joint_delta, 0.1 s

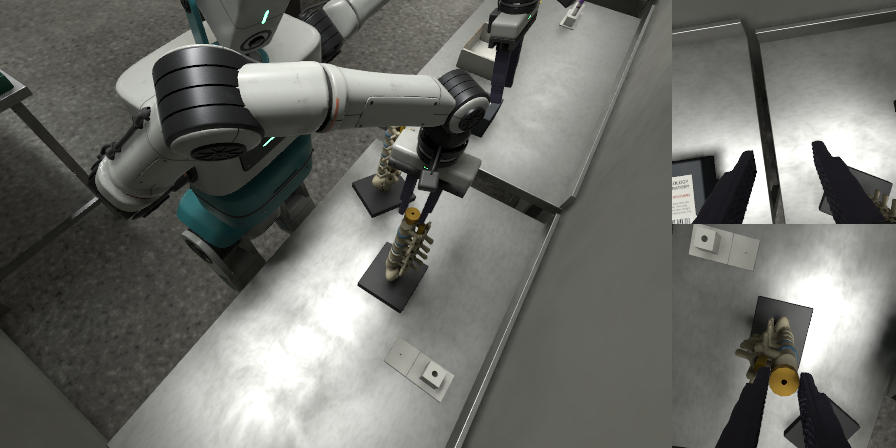R joints 139 -6 -126 80 -30 71 144, 417 54 314, 0 1 -100, -100 -9 0, 29. L joints 142 76 -114 104 101 -100 27, 425 420 365, 25 0 -97, 0 -100 0, 56. Torso joints 342. Base. Camera 495 -337 873, -28 43 -86, 82 58 2

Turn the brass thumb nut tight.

R500497499497497505496515 L500499500500500500500500 B500500500
